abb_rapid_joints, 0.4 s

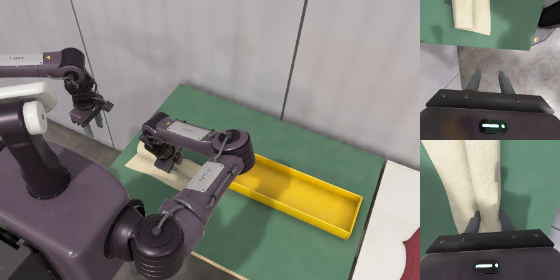R joints 86 6 -111 88 -65 -28 81, 505 27 41, 41 0 -91, 91 0 41, 42. L joints 117 63 -121 118 -78 7 52, 416 286 162, 0 0 -100, -100 0 0, 40. Torso joints 740. Base. Camera -167 -465 1162, 56 30 -77, 48 -88 0
T_ROB_R: MoveAbsJ [85.9,6.5,-110.7,88.4,-65.1,-27.6,81.1], vmax, fine, tool0;
T_ROB_R: g_MoveTo 41.9;
T_ROB_L: MoveAbsJ [116.8,62.9,-120.9,117.8,-78.1,7.1,52.2], vmax, fine, tool0;
T_ROB_L: g_MoveTo 39.9;
Set_torso [740.5];
Set_base [0.0,0.0,0.0];

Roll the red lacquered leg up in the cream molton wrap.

T_ROB_R: MoveAbsJ [82.9,0.9,-121.7,93.0,-61.9,-59.6,94.0], vmax, fine, tool0;
T_ROB_R: g_MoveTo 25.3;
T_ROB_L: MoveAbsJ [116.7,62.9,-120.9,117.6,-78.1,7.1,52.2], vmax, fine, tool0;
Set_base [-0.1,0.0,0.0];
